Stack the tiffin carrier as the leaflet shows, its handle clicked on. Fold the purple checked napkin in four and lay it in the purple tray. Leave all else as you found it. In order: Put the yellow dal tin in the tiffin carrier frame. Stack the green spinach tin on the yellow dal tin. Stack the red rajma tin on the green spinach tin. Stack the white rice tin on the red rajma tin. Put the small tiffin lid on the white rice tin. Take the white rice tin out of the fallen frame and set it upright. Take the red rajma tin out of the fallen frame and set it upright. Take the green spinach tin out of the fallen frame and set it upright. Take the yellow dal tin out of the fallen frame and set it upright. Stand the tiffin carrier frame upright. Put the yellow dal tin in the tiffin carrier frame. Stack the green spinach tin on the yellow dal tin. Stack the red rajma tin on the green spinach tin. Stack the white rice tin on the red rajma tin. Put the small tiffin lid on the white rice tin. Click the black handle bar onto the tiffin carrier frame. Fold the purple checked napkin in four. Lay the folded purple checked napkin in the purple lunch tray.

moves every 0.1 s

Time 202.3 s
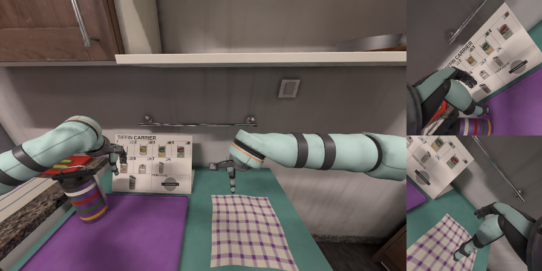C525 R524582338500600500503500600081t513490603i518589604m503590605e594533289 L427579348499600501514501401050t513492604i517430605m504428605e382558272

L530508489499503499500t500495500m500501500
L519504493499502500500t501486499i500509500m500504500
L509502496t500499500i500501500m500501500
Lm500502500
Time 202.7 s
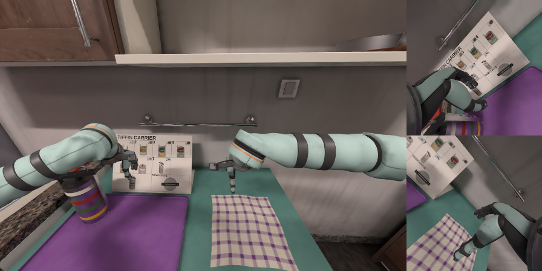C525 R524582338500600500503500600081t513490603i518589604m503590605e594533289 L436582345499600500511500401037t513483604i517435606m504431605e384559275

hold
hold
L501498499
R499500498499500502500 Lt500501500
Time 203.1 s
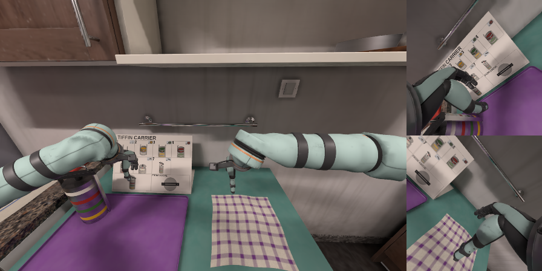C525 R524582338500600500503500600081t513490603i518589604m503590605e594533289 L436582345500600500511500401043t513488604i517432605m504432605e384559275

R495502495497500505500
R489504492495501510500e502506501
R483506488492503516500e502508501 Le502505502
R477507483488504521500e503513502
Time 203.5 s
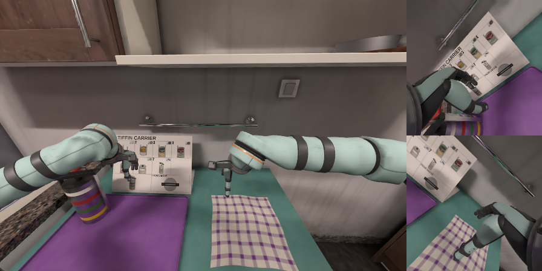C525 R518585335485598492505509599081t513490603i518589604m503590605e595535290 L436582345500600500511500401044t513489604i517432605m504432605e384560275

R471505480484506527500e504516502
R466500477480508533500e506518501
R464493475475511537500e509523500
R463483475469515541500e510525499
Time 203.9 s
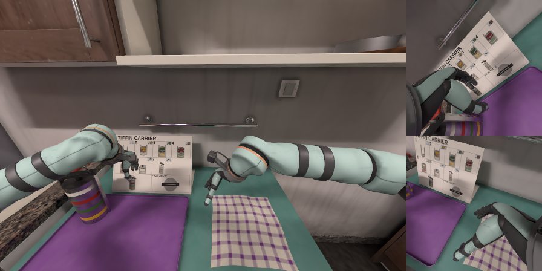C525 R502585324441574469505542591081t513490603i518589604m503590605e597543290 L436582346500600500511500401044t513489604i517432605m504432605e384560275

R465471478464519545500e510526498
R471460485457522548500e512529496
R482451496451524550500e512530494
R496445511446525551500e513531492
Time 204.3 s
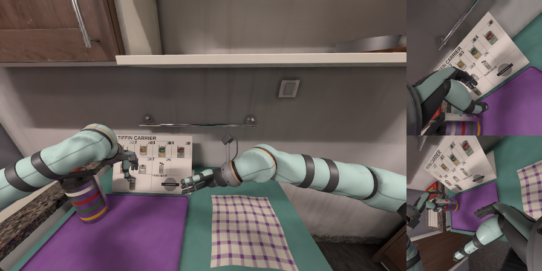C525 R488566318404494474482586548081t513490603i518589604m503590605e602554289 L436582346500600500511500401044t513489604i517432605m504432605e384560275

R512447526440526552500e512533491
R529455540435526553500e512535489
R545469550433526554500
R558489555433526554500
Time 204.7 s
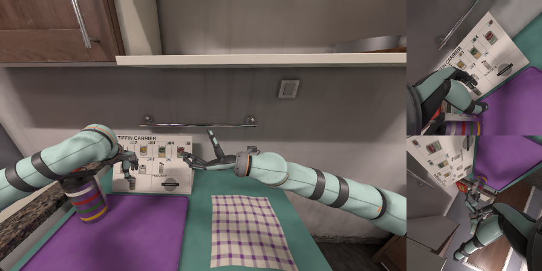C525 R500545338440437550423562486081t513490603i518589604m503590605e607566284 L436582346500600500511500401044t513489604i517432605m504432605e384560275

R568511553434525555500
R572532546436525555500e510533482
R573550534439526553500e510528481
R569562520443528550500e509525480
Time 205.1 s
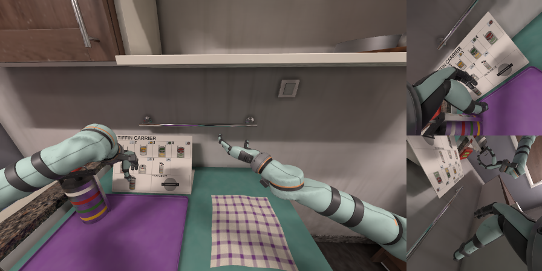C525 R532560360504498600404473503081t513490603i518589604m503590605e613579276 L436582345500600500511500401044t513489604i517432605m504432605e384560275

R562569505447529547500e508523480
R555569491452529542500e507520481
R548565481457529536500e507517481
R542557474461528529500e506514482
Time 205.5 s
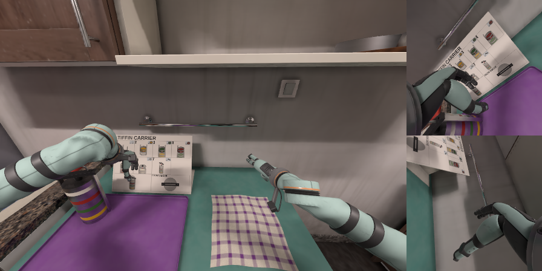C525 R557593358517574565448450569081t513490603i518589604m503590605e617587266 L436582345500600500511500401044t513489604i517432605m504432605e384560275

R537550468465526523500e506511483
R530542466470523518500e506509484
R524533467475520513500e504507487
R519525470479517510500e503506489
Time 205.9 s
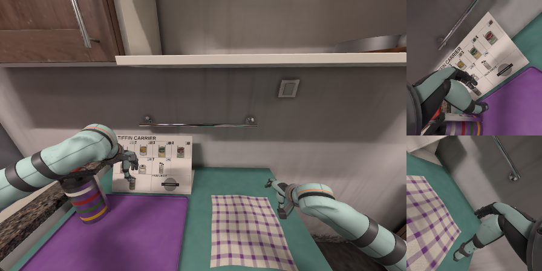C525 R570613343507598520489481597081t513490603i518589604m503590605e620592258 L436582346500600500511500401044t513489604i517432605m504432605e384560275

R514518475484513507500e502504492
R510512482488509505500e502503495
R506507488493506503500e500502498
R502502494497503501500
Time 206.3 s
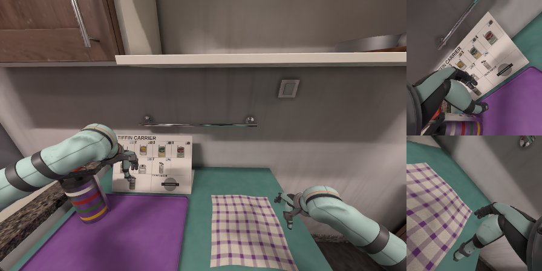C525 R575620334500600501504499600081t513490603i518589604m503590605e621593255 L436582346499600500511500401044t513489604i517432605m504432605e384560275

hold
hold
hold
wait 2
R500497498
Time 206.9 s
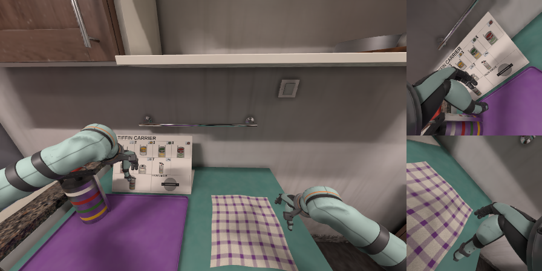C525 R575620333500600500505500600081t513490603i518589604m503590605e621593255 L436582346499600500511500401044t513489604i517432605m504432605e384560275

hold
hold
L501499499
Rt500506501i500494501m500494500 L505502498
R500499499t500511501i500489501m500488500 L511506497500501500500
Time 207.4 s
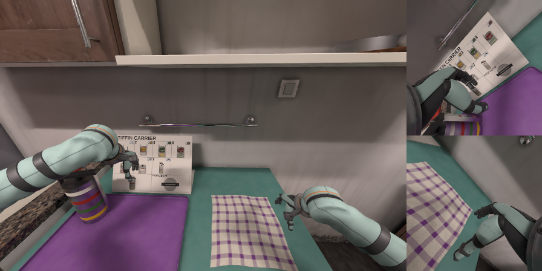C525 R575620333500600500505500600081t513491604i518588605m503589605e622593255 L437583345499600500511500401044t513489604i517432605m504432605e384560276

R500500499t500511501i500488501m500488500 L522512496500502500500
R500501499t500512500i500489500m500488500 L531517495500502500500
R501502499t500512500i500489500m500488500 L537521494500502500500
R501503499t500507500i500497500m500498500 L541523493500502500500
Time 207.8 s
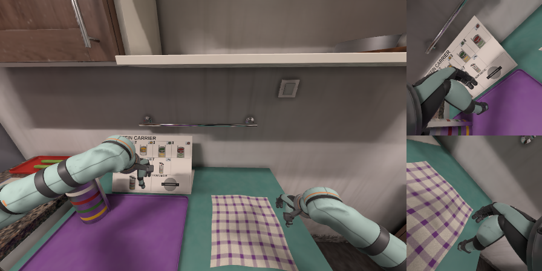C525 R575621333500600500505500600055t513505605i518572606m503573605e621593254 L450591344499600500508500400044t513489604i517432605m504432605e390565282

R500504499t501526496i500484498m500491498 L542524493500503499500
R500505499t500503500i500497500m500497500 L541524493501503499500
R500505499t501517497i500487498m500491499 L540524493501502500500
R499505499t499491501i500505500m500500501 L541524493500502500500
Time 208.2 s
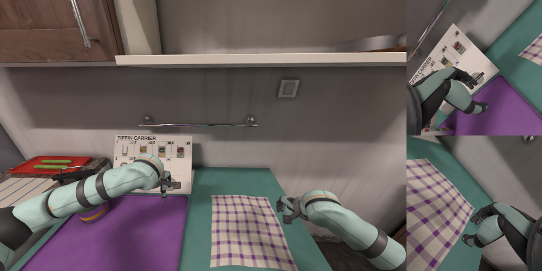C525 R575623333500600500505500600033t513519604i518563605m504566605e621595253 L468602342499600500505500400044t513489604i517432605m504432605e401572289

R499506499 L541524494500503499500e532522512
R500507499i500507501 L541524494500503499500
R500506499t500495500 L541524493500503500500
R500505499 L540524492
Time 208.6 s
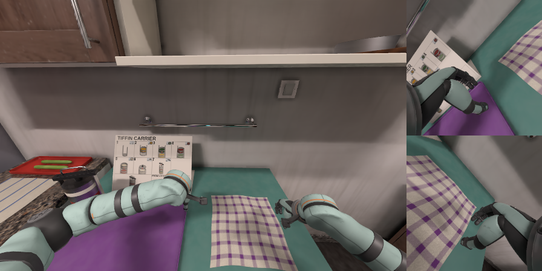C525 R575627333500600500505500600043t512512604i518568605m503567605e620597253 L487614340499600500500500400044t513489604i517432605m504432605e416581295

R499504499 L540524493500502499500
R499503499 L540524493500503499500
R499501499 L537522494501503499500
R499500499 L533519495501502499500
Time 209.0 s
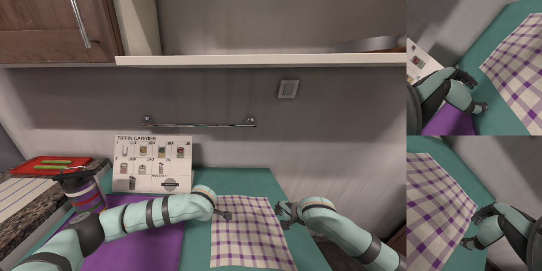C525 R575629333500600500505500600043t512511604i518568605m503567605e620598252 L505625337500600500497500400044t513489604i517432605m504432605e431588296

R499500499 L524513495
L514507497500501500500
L505502498
L500499499
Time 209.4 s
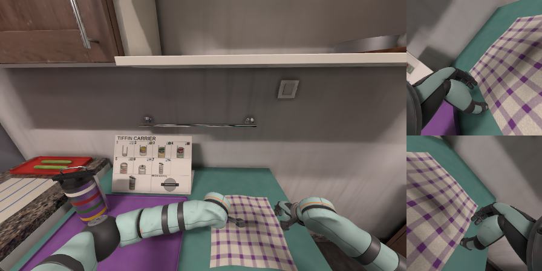C525 R575630333500600500505500600043t512511604i518568605m503567605e619598252 L512630336499600500495500400044t513489604i517432605m504432605e438590296

hold
hold
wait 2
L498499499
hold
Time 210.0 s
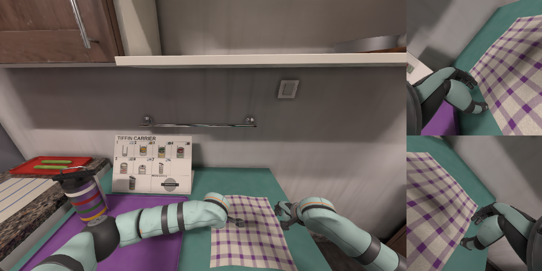C525 R575630333500600500505500600043t512511604i518568605m503567605e620598252 L512630336500600500495500400044t513489604i517432605m504432605e438590296

L498498499
hold
hold
R499503499 L499503499
R499509499 L499508499
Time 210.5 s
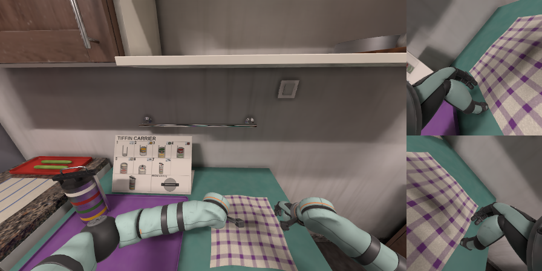C525 R575631333500600500505500600043t512511604i518568605m503567605e619598252 L512631336499600500495500400044t513489604i517432605m504432605e438591296

R500515499500500499500 L499515499
R500519498 L499519499500501499500
R499515498 L499516499
R499510499500500500500 L499511499
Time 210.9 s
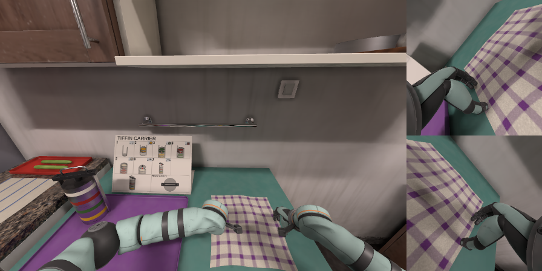C525 R575638333500600500505500600043t512511604i518568605m503567605e618602250 L512638336500600500494500400044t513489604i517432605m504432605e437594294

R499507499 L499507499
R499504499 L499504499
R499501499 L499502499
L499500499
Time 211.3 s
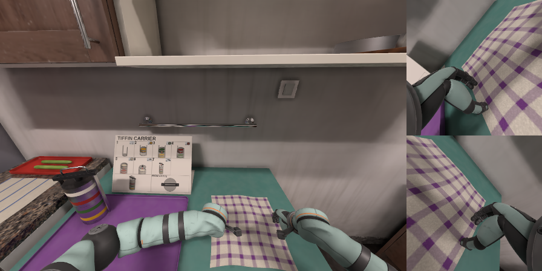C525 R575641333500600500505500600043t512511604i518568605m503567605e617603250 L512641337500600500495500400044t513489604i517432605m504432605e437595294

Rm500501500
hold
Rt500503500i500497500m500497500 Lt500497500i500503500m500503500
Rt500505500i500495500m500495500 Lt500495500i500505500m500505500
R499500500 L499501499
Rt500505500i500495500m500495500 Lt500496500i500505500m500504500
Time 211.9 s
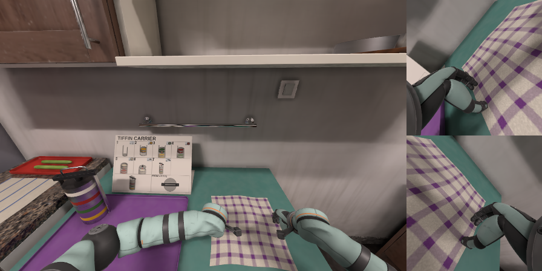C525 R575641334500600500505500600037t512515604i518566606m503564605e617603250 L512641337500600500495500400038t513486604i517434605m504435605e438595294

Ri500494500m500495500 Lt500496500i500505500m500504500
Rt500504500m500495500 Lt500496500i500505500m500504500
R500500499t500504500i500494500m500495500 Lt500496500i500505500m500504500
Rt500504500i500493499m500495500 Lt500496500i500506500m500504500
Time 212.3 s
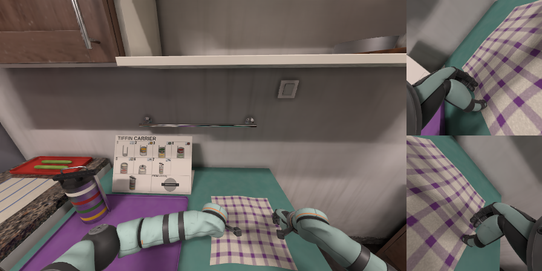C525 R575641334500600501505499600029t513519604i518562606m503558605e617603250 L512641337501600500495500400033t513483605i517436606m504439605e438595294

Rt500504500m500495500 Lt500496500m500504501
Rt500504500i500493499m500495500 Lt500495500i500501500m500504501
Rt500504500m500495500 Lt500495500m500505500
Rt500504500i500496500m500495500 L499502499t500495500m500506500
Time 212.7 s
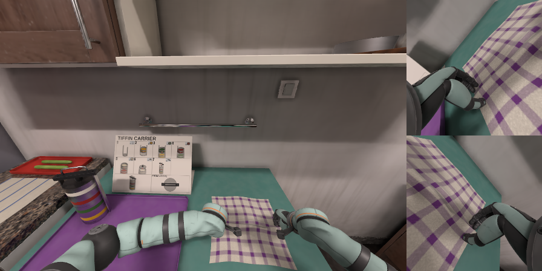C525 R575641334500600500505500600020t513521605i518555605m503553605e617603250 L512641337501600500494500400026t513479605i517437606m504443606e438595294

Rt500505500i500497501m500495500 Lt500495500
Rt500506500i500497501m500495500 Lt500495500m500506500
Rt500506500i500495500m500495500 Lt500494500m500506500
Rt500507500i500493500m500495500 L499501500t500493500m500506500
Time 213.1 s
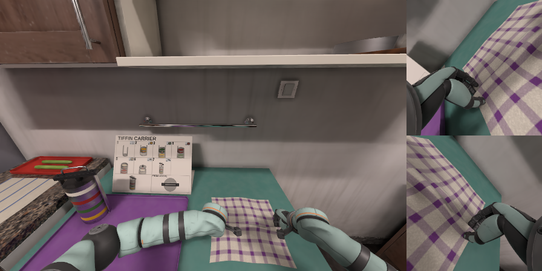C525 R575641334500600500505500600011t513525605i518552606m503547605e617603250 L512641337500600500494500400021t512477605i517437606m504449606e438595294

Rt500506500m500495500 Lt500498499m500506499
Rt500507500i500493500m500495500 Lm500506500
Rt500508499i500493499m500494500 Lm500506500
Rt500503499i500492498 Lm500505500
